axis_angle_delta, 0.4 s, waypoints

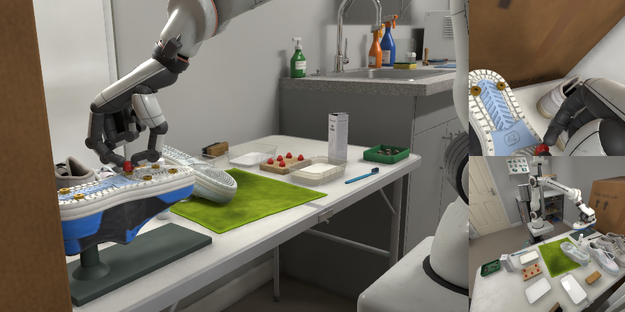R 555 321 860, -1 0 -100, 84 55 0, 2, tips 25 50 154, 26 82 156, 9 64 89, -15 61 79, -31 60 72. Base. Camera -112 767 1072, 66 -71 -24, -74 -67 -3

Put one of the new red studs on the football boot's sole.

position: -0.2 -0.2 -0.2; rotation: -0.04 0.00 -1.00 20.6; gripper: 0.0; thumb: 0.0 0.6 -0.2; index: 0.1 -0.6 -0.3; middle: 0.0 0.0 0.0; ring: 0.0 0.0 0.0; little: 0.1 0.0 0.0
base: 0.0 0.0 0.0
